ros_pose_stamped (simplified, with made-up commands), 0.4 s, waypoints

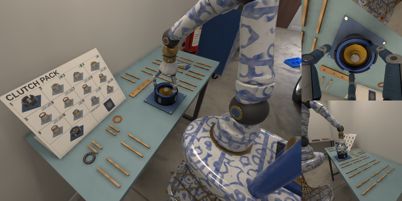R 422 -112 90, 0 -3 -100, 0 100 -3, 108, tips 0 -65 147, 52 30 147, -53 31 147. Base. Camera 117 472 604, 42 -59 -69, -82 -58 0
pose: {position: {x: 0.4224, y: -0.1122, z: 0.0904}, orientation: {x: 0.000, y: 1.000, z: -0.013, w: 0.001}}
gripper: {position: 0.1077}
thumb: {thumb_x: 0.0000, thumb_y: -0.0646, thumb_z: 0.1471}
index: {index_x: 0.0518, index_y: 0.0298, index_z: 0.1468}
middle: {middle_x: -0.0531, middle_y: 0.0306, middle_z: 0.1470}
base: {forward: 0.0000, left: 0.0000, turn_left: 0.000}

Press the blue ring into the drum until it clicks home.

pose: {position: {x: 0.4227, y: -0.0996, z: 0.0902}, orientation: {x: 0.000, y: 1.000, z: 0.000, w: 0.000}}
gripper: {position: 0.0900}
thumb: {thumb_x: 0.0000, thumb_y: -0.0532, thumb_z: 0.1471}
index: {index_x: 0.0450, index_y: 0.0262, index_z: 0.1468}
middle: {middle_x: -0.0450, middle_y: 0.0263, middle_z: 0.1469}
